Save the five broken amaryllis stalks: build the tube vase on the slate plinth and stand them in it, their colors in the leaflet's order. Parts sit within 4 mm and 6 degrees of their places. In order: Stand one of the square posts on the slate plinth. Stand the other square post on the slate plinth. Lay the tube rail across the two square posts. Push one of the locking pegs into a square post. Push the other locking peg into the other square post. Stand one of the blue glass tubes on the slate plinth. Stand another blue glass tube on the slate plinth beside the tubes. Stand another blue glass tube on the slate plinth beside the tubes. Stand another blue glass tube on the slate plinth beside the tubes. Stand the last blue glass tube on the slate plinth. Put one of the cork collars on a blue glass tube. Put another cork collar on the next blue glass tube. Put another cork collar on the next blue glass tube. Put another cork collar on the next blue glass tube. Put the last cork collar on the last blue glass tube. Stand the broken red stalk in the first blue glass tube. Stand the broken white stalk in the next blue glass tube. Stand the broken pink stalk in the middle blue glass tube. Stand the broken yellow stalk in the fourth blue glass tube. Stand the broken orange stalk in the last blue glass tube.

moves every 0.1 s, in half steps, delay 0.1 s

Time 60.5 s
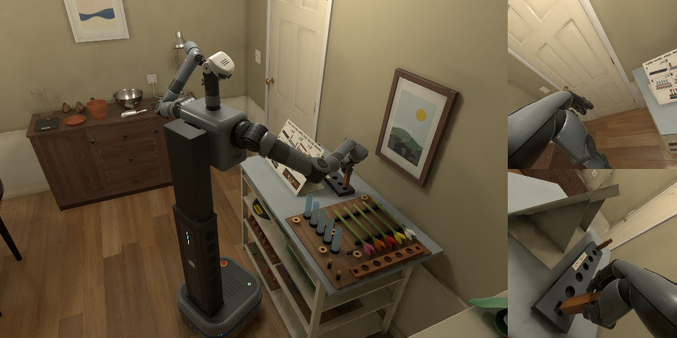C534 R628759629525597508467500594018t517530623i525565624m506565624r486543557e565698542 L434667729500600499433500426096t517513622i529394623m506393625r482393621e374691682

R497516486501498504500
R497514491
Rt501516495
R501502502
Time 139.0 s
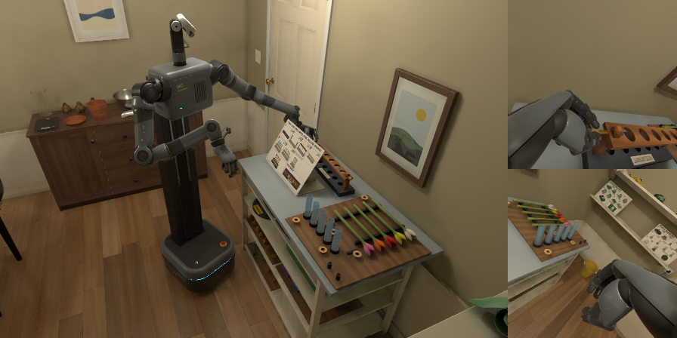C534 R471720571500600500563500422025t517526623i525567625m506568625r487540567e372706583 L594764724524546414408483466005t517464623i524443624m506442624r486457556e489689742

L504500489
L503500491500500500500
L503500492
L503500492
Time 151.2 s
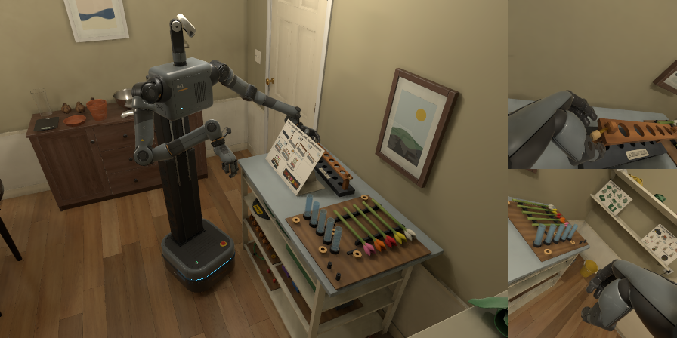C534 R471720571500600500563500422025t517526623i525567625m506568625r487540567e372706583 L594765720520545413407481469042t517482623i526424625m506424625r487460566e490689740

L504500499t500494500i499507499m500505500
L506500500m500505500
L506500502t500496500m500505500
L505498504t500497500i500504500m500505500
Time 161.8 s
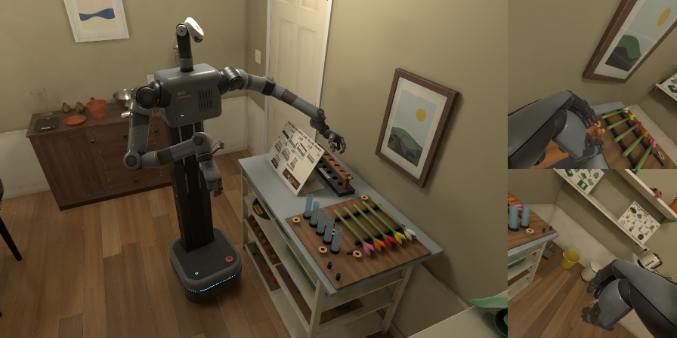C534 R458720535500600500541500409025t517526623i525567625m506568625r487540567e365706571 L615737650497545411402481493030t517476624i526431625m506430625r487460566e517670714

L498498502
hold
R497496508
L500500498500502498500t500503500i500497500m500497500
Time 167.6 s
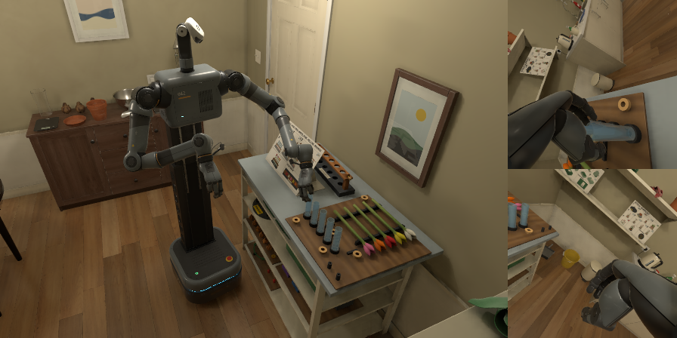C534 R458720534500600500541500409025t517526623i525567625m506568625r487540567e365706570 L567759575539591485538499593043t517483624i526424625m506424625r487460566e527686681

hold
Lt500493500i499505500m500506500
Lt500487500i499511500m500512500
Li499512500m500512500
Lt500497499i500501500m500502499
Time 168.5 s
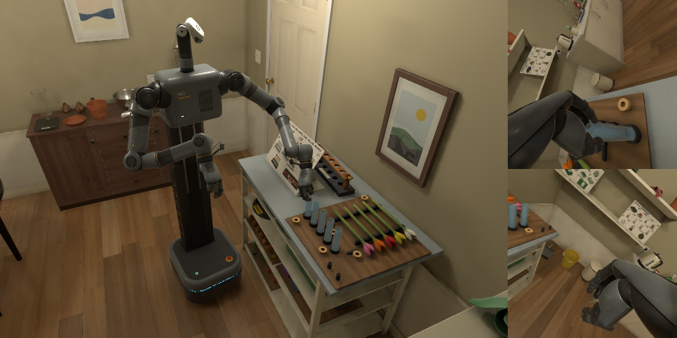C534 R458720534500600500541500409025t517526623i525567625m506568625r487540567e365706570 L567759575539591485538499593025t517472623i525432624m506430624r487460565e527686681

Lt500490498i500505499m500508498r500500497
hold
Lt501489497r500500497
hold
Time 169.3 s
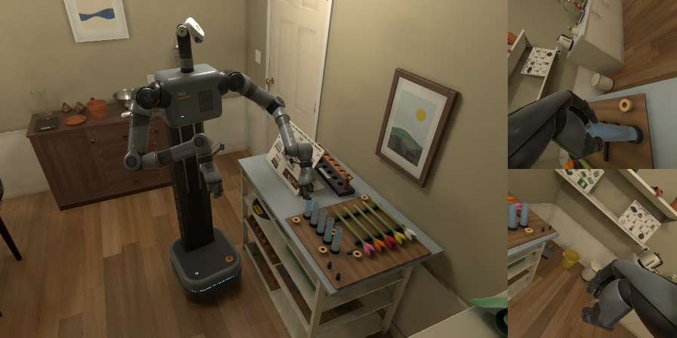C534 R458720534500600500541500409025t517526623i525567625m506568625r487540567e365706570 L567755575539591485538499593025t517472623i525433624m506431624r487459558e527685682

L500408502r500499499
L502398502502498500500t501487496i500505499m500509497r500499499
L506398506t501485496i500506499r500499499
L527410524502498498500t501483495i499507498m500510496
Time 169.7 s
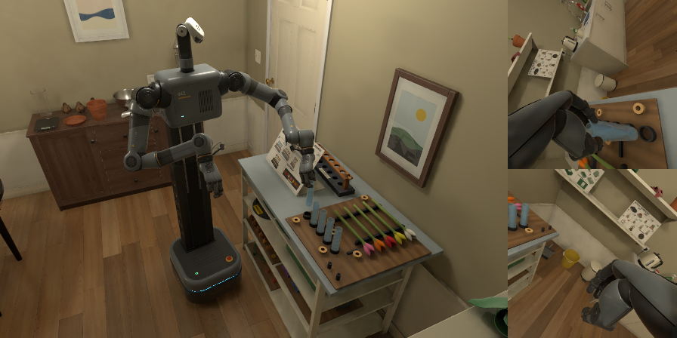C534 R458720534500600500541500409025t517526623i525567625m506568625r487540567e365706570 L567736575539591486537499593025t517472623i525433624m506431624r487458557e531677686

L549430545504496498500
L566458560504494498500t501483495i499508498m500511496
L576482571504492498500m500511497
L575496577504492498500
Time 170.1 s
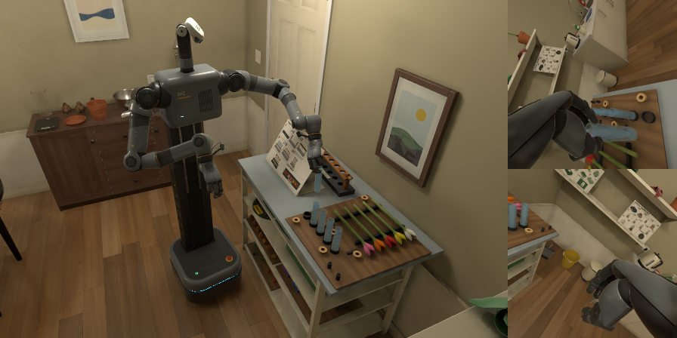C534 R458720534500600500541500409025t517526623i525567625m506568625r487540567e365706570 L578723586541590489534496594024t517472623i525433624m506431624r486457557e534666692

L571500581506494498500
L563500586506494498500
L556498592504494498500
L550500595504494500500
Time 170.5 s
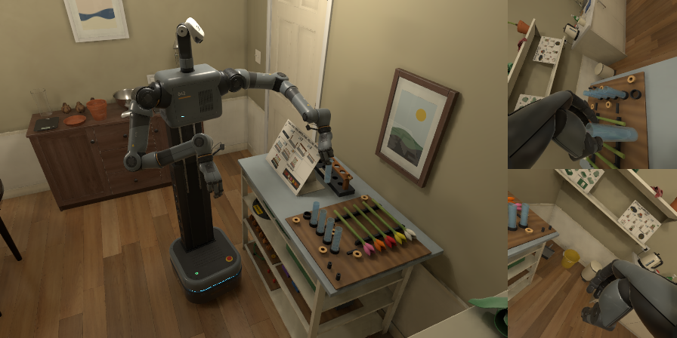C534 R458720534500600500541500409025t517526623i525567625m506568625r487540567e365706570 L593723604543590494529493595024t517472623i525433624m506431625r486457557e532658699

L546500597504494502500
L540500601
L533500602502496502500
L527500604500494502500
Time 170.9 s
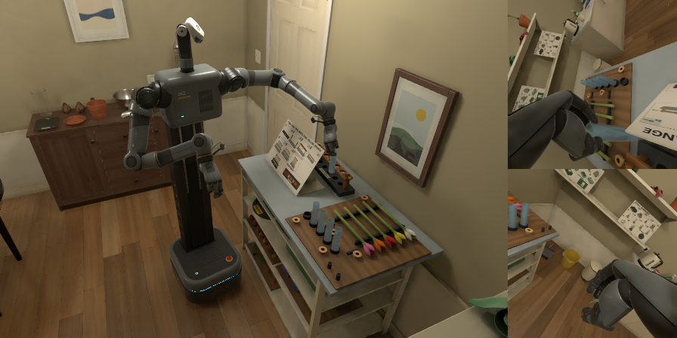C534 R458720534500600500541500409025t517526623i525567625m506568625r487540567e365706570 L602723626542591497526492596024t517472623i525433624m506431625r486457557e528655707

L521500606
L517500607500496502500
L513500607500496502500
L505500607498496502500e468506532
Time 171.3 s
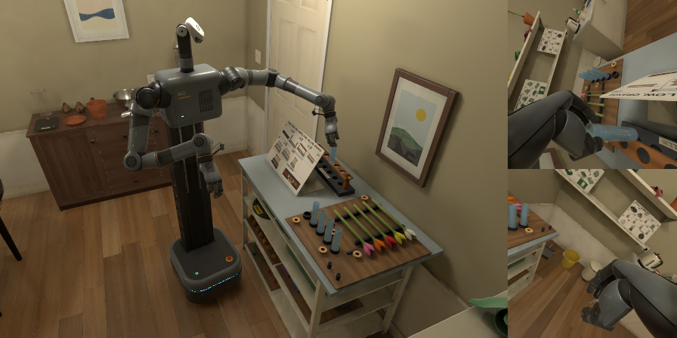C534 R458720534500600500541500409025t517526623i525567625m506568625r487540567e365706570 L606722649541591497523493597024t517472623i525433624m506431625r486457557e521657714

L501500608e468504530
L495500610498498502500e464512528
L491500608496498500500e462512528
L487502607494496500500e462510526
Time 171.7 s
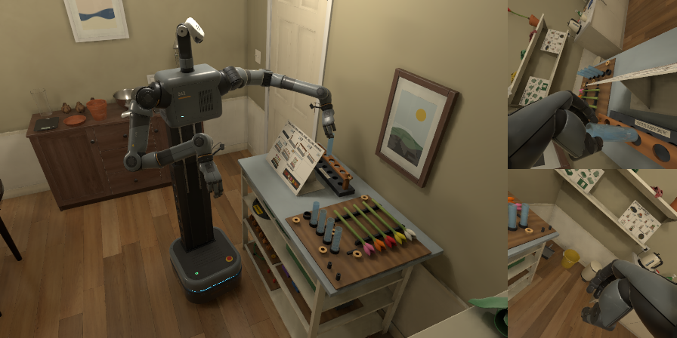C534 R458720534500600500541500409025t517526623i525567625m506568625r487540567e365706570 L606723673540591495521496598024t517472623i525433624m506431625r486457557e513660721

L485502605496496500500e465510522
L486508597496498500500e469508516
L487516583496498500500
L493526552
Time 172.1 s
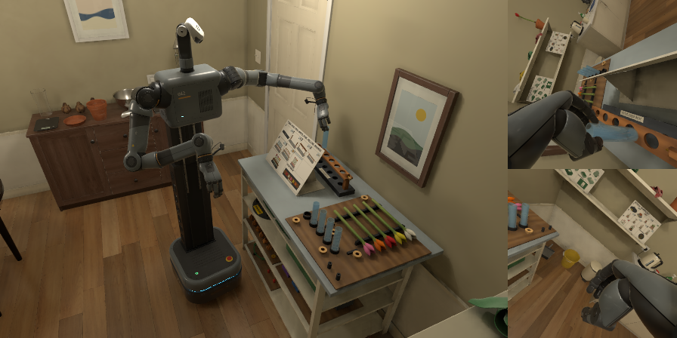C534 R458720534500600500541500409025t517526623i525567625m506568625r487540567e365706570 L603724695541591492519499598024t517472623i525433624m506431625r486457557e506662726

L497532522
L500522504
L500508500
hold
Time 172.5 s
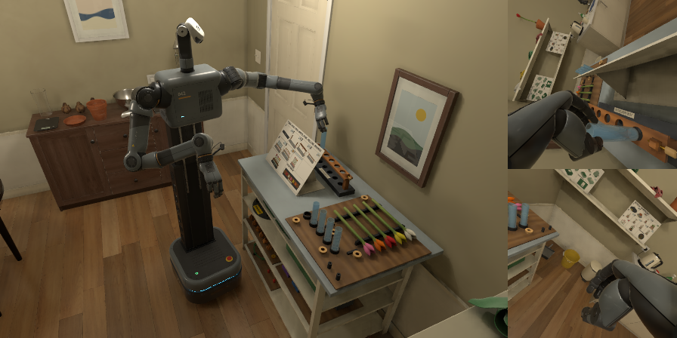C534 R458720534500600500541500409025t517526623i525567625m506568625r487540567e365706570 L602729699541591492519500598024t517472623i525433624m506431625r486457557e505665726

hold
L498498500500500498500
hold
hold
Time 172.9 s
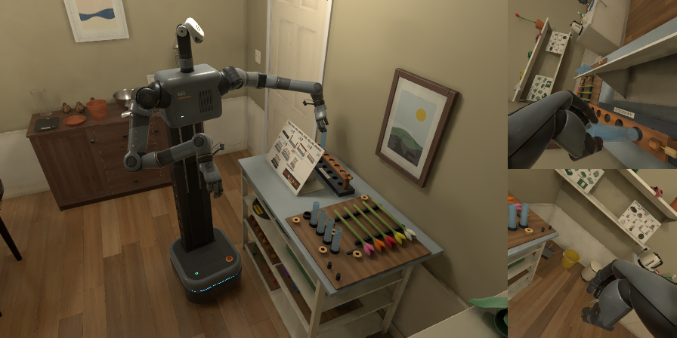C534 R458720534500600500541500409025t517526623i525567625m506568625r487540567e365706570 L602729699542591492519500598024t517472623i525433624m506431625r486457557e505665726

hold
L502508498500500502500
L502516498502500504500
L500514498
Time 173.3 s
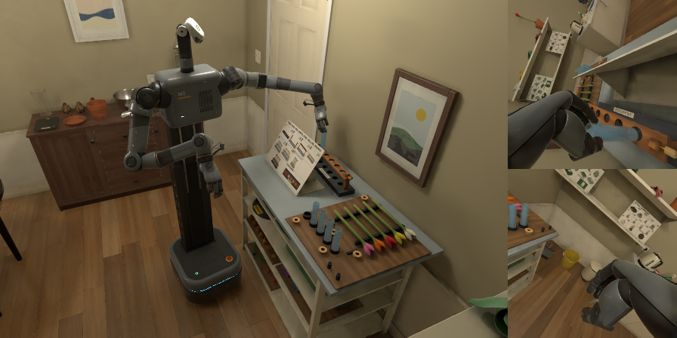C534 R458720534500600500541500409025t517526623i525567625m506568625r487540567e365706570 L602730699541591492519500598024t517472623i525433624m506431625r486457557e505665725

L500508498
L500508498
L500506498
L500506498
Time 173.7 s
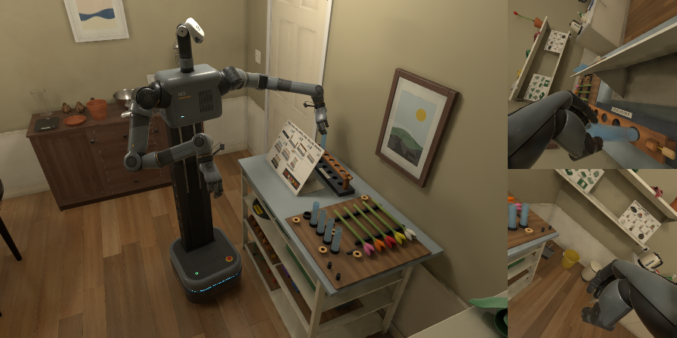C534 R458720534500600500541500409025t517526623i525567625m506568625r487540567e365706570 L602733699540591493519499598024t517472623i525433624m506431625r486457557e506666724

L500506500
L500508500
L498508500
L500504500
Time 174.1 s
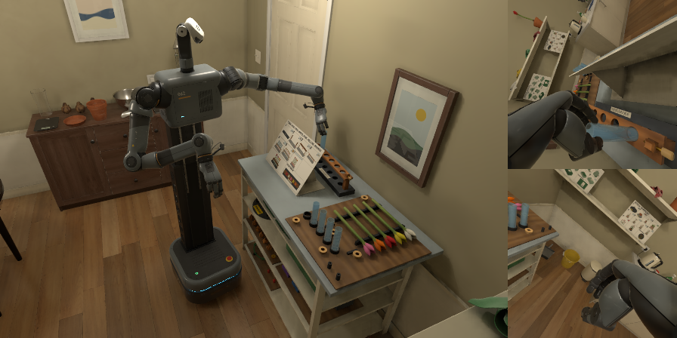C534 R458720534500600500541500409025t517526623i525567625m506568625r487540567e365706570 L602734699540591493519499598024t517472623i525433624m506431625r486457557e507667724

hold
hold
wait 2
L500522500
L500548502t500483495m500512495
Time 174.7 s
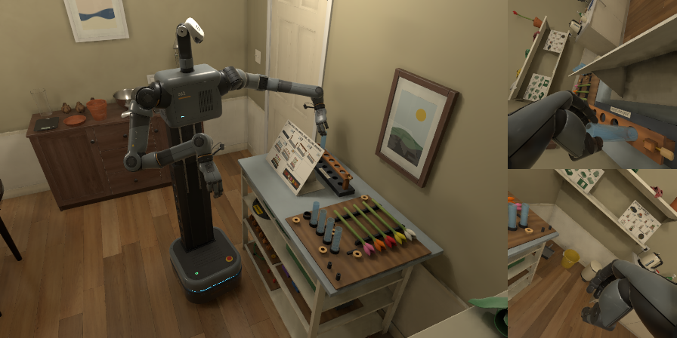C534 R458720534500600500541500409025t517526623i525567625m506568625r487540567e365706570 L602735699540591493519499598024t517472623i525433624m506431625r486457557e507668723

L500568502
L500570500e516528475
L500558500e514522477
L500542500e511516481
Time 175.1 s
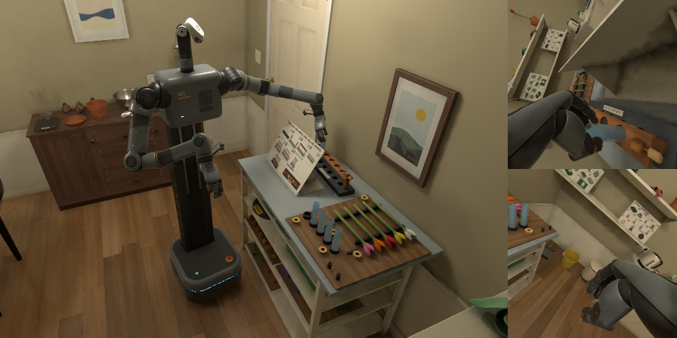C534 R458720534500600500541500409025t517526623i525567625m506568625r487540567e365706570 L602748699540591493519500598024t516472623i525433624m506431624r486457557e509673719

L498532500
L498528500
L500526502
L502524502
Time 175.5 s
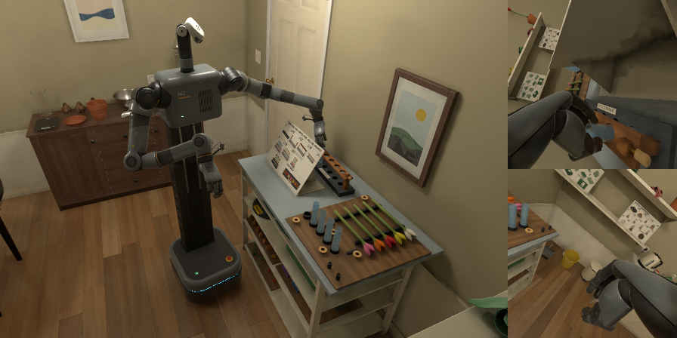C534 R458720534500600500541500409025t517526623i525567625m506568625r487540567e365706570 L602756699540591493519500598024t516472623i525433624m506431624r486457557e511677715

L500516500
hold
hold
hold
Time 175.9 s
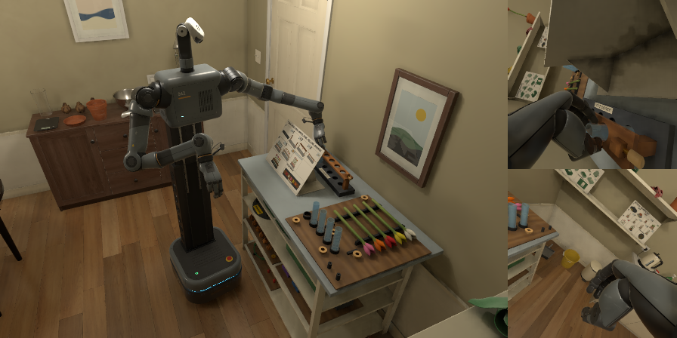C534 R458720534500600500541500409025t517526623i525567625m506568625r487540567e365706570 L602759699540591493519500598024t516472623i525434624m506431624r486457557e513678713

hold
hold
L502502500t501491498i500503499m500506498
Lt501500500i500501500m500501500
Lt500501500i500499500m500499500
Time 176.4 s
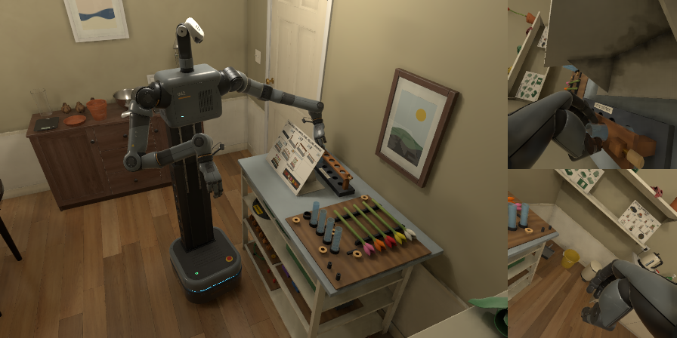C534 R458720534500600500541500409025t517526623i525567625m506568625r487540567e365706570 L602759699540591493519500598024t516473623i525434624m506431624r486457557e513678712

Lt500501500i500498500m500498500
Lt500501500i500497500m500498500
Lt500502500i500497500m500497500
Lt500506500i501494500m500495500r500501504
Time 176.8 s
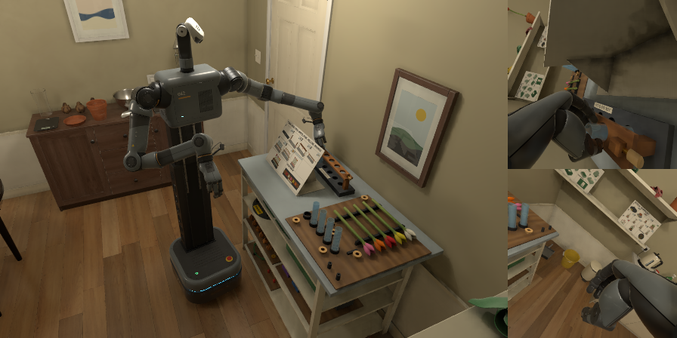C534 R458720534500600500541500409025t517526623i525567625m506568625r487540567e365706570 L602759699540591493519499598029t516475623i526431624m506429625r486457557e513678712

Lm500497500r500502506
Lr500502507
Li500499501r500501505
Lr500500504
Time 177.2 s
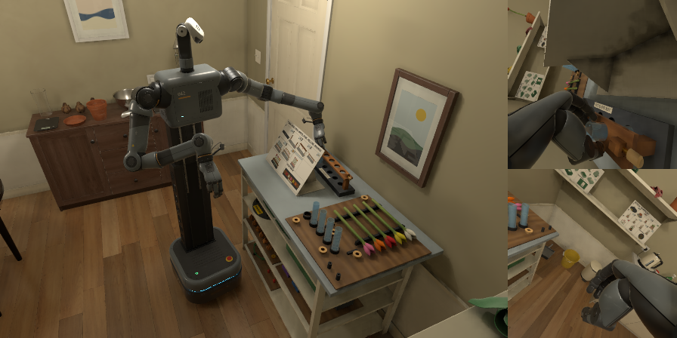C534 R458720534500600500541500409025t517526623i525567625m506568625r487540567e365706570 L602759699540591493519499598039t516480623i526425624m506425625r487460563e513678712

hold
L500490500r500500502
L498472500
L498460500
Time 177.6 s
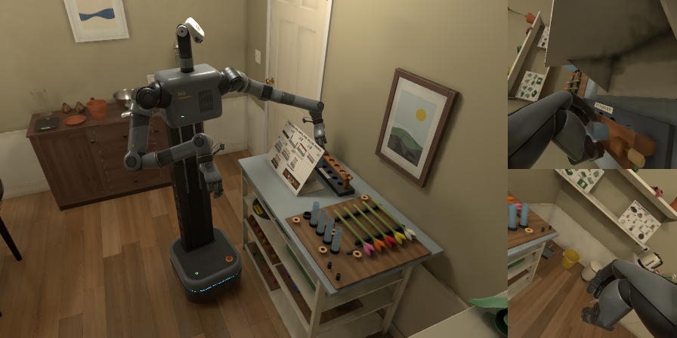C534 R458720534500600500541500409025t517526623i525567625m506568625r487540567e365706570 L603758699540591493519499598039t516481623i526425625m506425625r487460566e512678713

L498462500
L498472500t501500500
L500488500
hold
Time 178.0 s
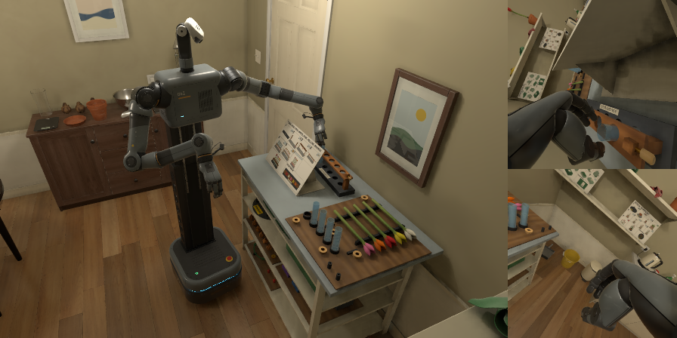C534 R458720534500600500541500409025t517526623i525567625m506568625r487540567e365706570 L602751699540591493519499598039t517481623i526425625m506425625r487460567e510675717

L502500498
hold
L498486500t500502500i500498500m500498500
L498462500
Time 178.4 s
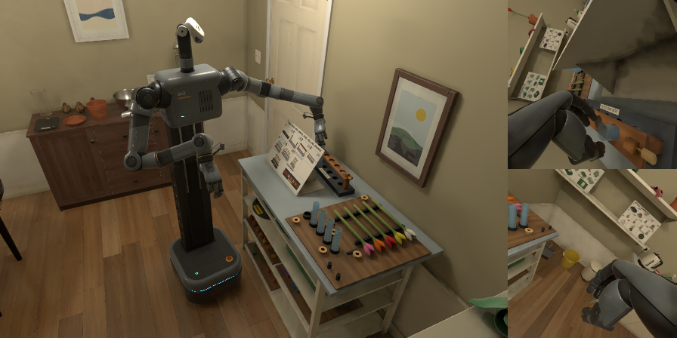C534 R458720534500600500541500409025t517526623i525567625m506568625r487540567e365706570 L603751699540591493519499598039t517481623i526425625m506425625r487460567e510675717

L498436500e488466527
L498412498e486456533
L489400489e477450539
L476400472e467452540
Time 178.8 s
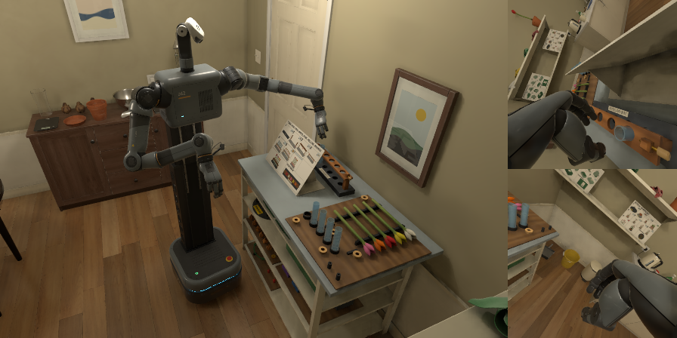C534 R458720534500600500541500409025t517526623i525567625m506568625r487540567e365706570 L602735699540591493519499598043t517482623i526424625m506423625r487460567e507668723

L461418451498500502500e458476533
L444446432e442514524
L435470420498498500500e441536516
L431486415e443546506
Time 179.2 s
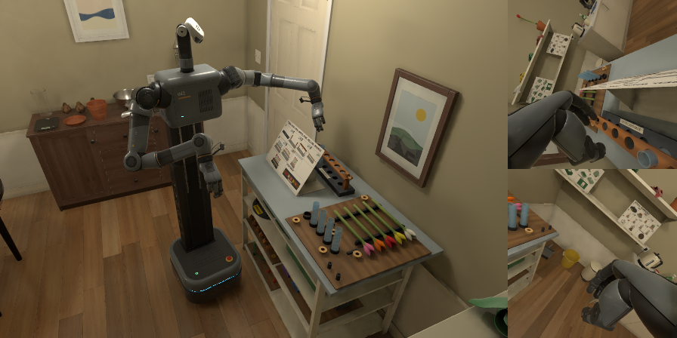C534 R458720534500600500541500409025t517526623i525567625m506568625r487540567e365706570 L593720687540591493518499598043t517482623i526424625m506423625r487460567e498664730

L431496413e452540501
L430500411e456542495
L432502411498498500500e464532496
L434500410e476516498
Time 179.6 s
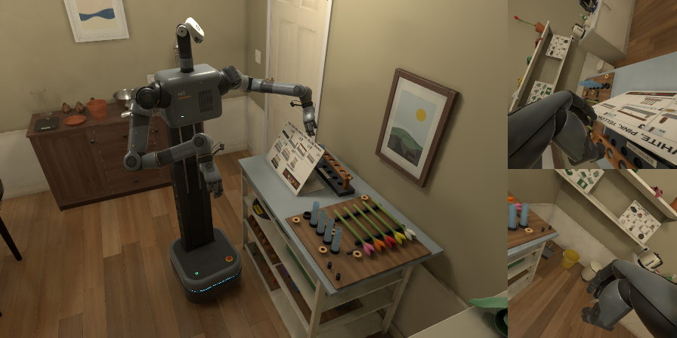C534 R458720534500600500541500409025t517526623i525567625m506568625r487540567e365706570 L578719668540591493517500598043t517482623i526424625m506423625r487460567e487672731

L438500406e490508497
L446500402500500500500
L454500399
L463500395
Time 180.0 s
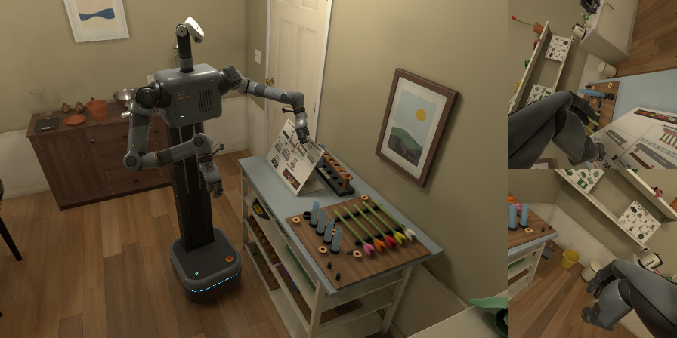C534 R458720534500600500541500409025t517526623i525567625m506568625r487540567e365706570 L566719648541591494516499599043t517482623i526424625m506423625r487460567e484675730

L473500392498498500500
L481500391
L489498391
L497498392500500498500
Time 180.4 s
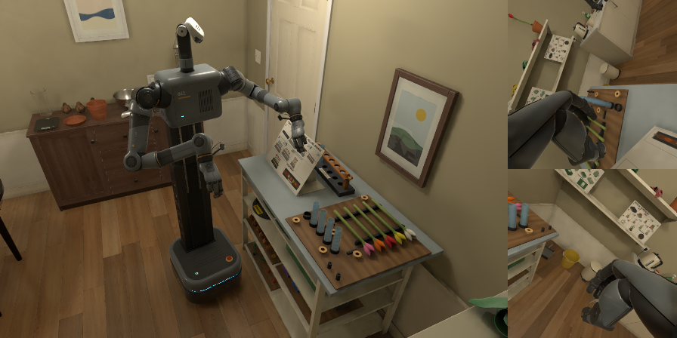C534 R458720534500600500541500409025t517526623i525567625m506568625r487540567e365706570 L561719624541591494515500599043t517482623i526424625m506423625r487460567e494680724

L507500390
L515500391498498500500e567532418
L521500391498498500500e562530410
L525498393e558522406
